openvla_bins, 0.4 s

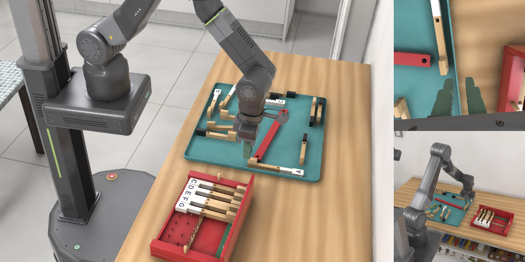R 146 60 1320, 0 78 63, -27 61 -75, 17. Base. Camera 965, -1 -78 -63

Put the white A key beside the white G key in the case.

142 128 150 127 127 127 40 128 128 128
